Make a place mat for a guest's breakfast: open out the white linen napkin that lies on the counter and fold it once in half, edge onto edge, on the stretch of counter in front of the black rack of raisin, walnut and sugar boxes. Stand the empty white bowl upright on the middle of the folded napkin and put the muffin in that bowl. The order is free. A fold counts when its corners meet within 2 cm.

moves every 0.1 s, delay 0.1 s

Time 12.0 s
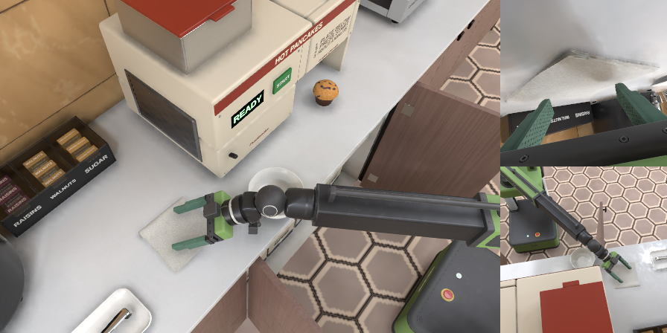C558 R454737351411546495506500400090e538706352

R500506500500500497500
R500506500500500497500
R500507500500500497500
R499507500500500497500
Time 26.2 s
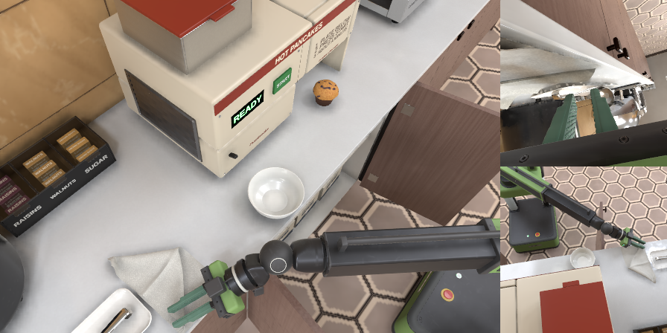C558 R458733295416540462542500409022e539706322

R500502499
hold
hold
R501505501501501498500
R502509502502501496500
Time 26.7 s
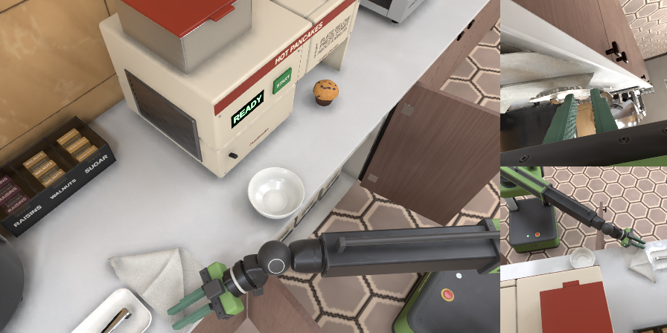C558 R458733295417540462542500409022e539706322

R503512502502500495500
R502512502502500494500
R501511502502500495500
R500509500502500496500
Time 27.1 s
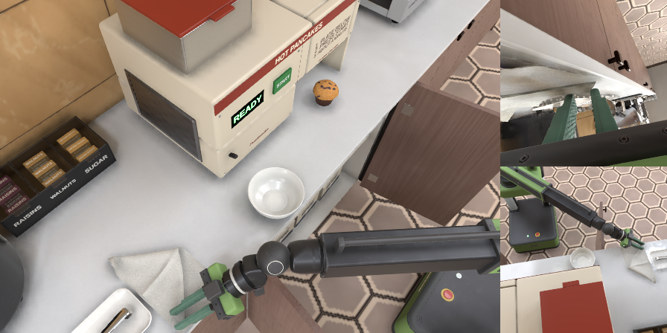C558 R459737295419546463542500409022e538706322

R500506500
R500503500501500499490
R500501500500500499490
R500501500500500500490
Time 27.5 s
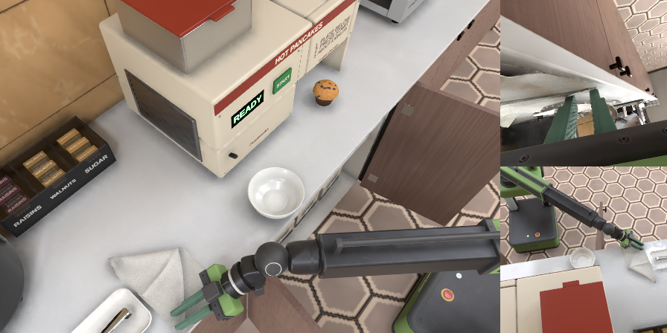C558 R459739295420549464541500409014e537706321

R500501500500500500494
R500501500500500500495
hold
hold
